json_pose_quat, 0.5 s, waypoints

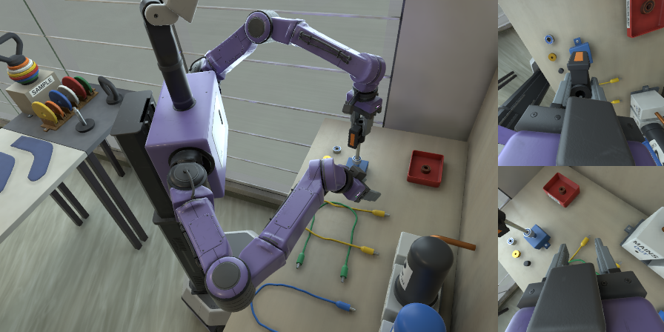R 543 -200 1025, 64 30 -71, 42 -91 0, 52. L 565 10 1067, 0 0 -100, 60 -80 0, 35. Base. Camera 325 -840 1838, -10 69 -72, 99 0 -14
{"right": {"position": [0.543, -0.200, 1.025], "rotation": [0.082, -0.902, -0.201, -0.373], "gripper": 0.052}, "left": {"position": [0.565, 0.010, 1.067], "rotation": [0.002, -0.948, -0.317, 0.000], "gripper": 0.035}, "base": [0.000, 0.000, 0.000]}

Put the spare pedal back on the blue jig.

{"left": {"position": [0.565, 0.011, 0.997], "rotation": [0.002, -0.949, -0.317, -0.001], "gripper": 0.010}}
